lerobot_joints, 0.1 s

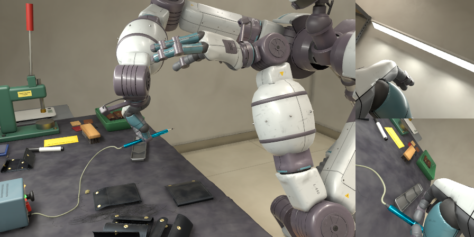R joints 146 21 -122 91 -72 109 -36, 702 -128 859, -37 0 -93, -2 -100 0, 0, tips 24 43 133, 28 69 135, 9 56 79. L joints 72 13 -22 143 -9 -88 83, 694 70 1132, 78 -54 -30, -62 -67 -40, 119, tips 21 13 152, 30 -130 154, 6 -130 154. Torso joints 288. Camera 1012 869 1262, -37 -88 -31, -92 40 -3
{"right_j1.pos": 145.9, "right_j2.pos": 20.9, "right_j3.pos": -121.6, "right_j4.pos": 90.8, "right_j5.pos": -71.8, "right_j6.pos": 109.1, "right_j7.pos": -35.9, "right_grip.pos": 0, "right_thumb_x.pos": 24.0, "right_thumb_y.pos": 42.8, "right_thumb_z.pos": 133.1, "right_index_x.pos": 28.0, "right_index_y.pos": 69.3, "right_index_z.pos": 135.4, "right_middle_x.pos": 8.6, "right_middle_y.pos": 55.6, "right_middle_z.pos": 79.0, "left_j1.pos": 71.6, "left_j2.pos": 12.7, "left_j3.pos": -22.1, "left_j4.pos": 142.6, "left_j5.pos": -9.3, "left_j6.pos": -87.5, "left_j7.pos": 83.4, "left_grip.pos": 100, "left_thumb_x.pos": 21.4, "left_thumb_y.pos": 13.5, "left_thumb_z.pos": 151.9, "left_index_x.pos": 29.9, "left_index_y.pos": -129.6, "left_index_z.pos": 153.6, "left_middle_x.pos": 5.8, "left_middle_y.pos": -130.1, "left_middle_z.pos": 154.5, "t1.pos": 288.3}

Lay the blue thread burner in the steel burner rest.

{"right_j1.pos": 148.2, "right_j2.pos": 24.2, "right_j3.pos": -123.5, "right_j4.pos": 96.9, "right_j5.pos": -78.7, "right_j6.pos": 106.7, "right_j7.pos": -43.9, "right_grip.pos": 0, "right_thumb_x.pos": 25.0, "right_thumb_y.pos": 49.7, "right_thumb_z.pos": 130.1, "right_index_x.pos": 29.0, "right_index_y.pos": 62.3, "right_index_z.pos": 131.4, "right_middle_x.pos": 8.6, "right_middle_y.pos": 55.6, "right_middle_z.pos": 79.7, "left_j1.pos": 71.8, "left_j2.pos": 12.6, "left_j3.pos": -22.2, "left_j4.pos": 142.6, "left_j5.pos": -9.4, "left_j6.pos": -87.8, "left_j7.pos": 83.3, "left_grip.pos": 100, "left_thumb_x.pos": 21.3, "left_thumb_y.pos": 13.5, "left_thumb_z.pos": 151.9, "left_index_x.pos": 29.9, "left_index_y.pos": -129.5, "left_index_z.pos": 153.6, "left_middle_x.pos": 5.8, "left_middle_y.pos": -130.0, "left_middle_z.pos": 154.5, "t1.pos": 287.4}
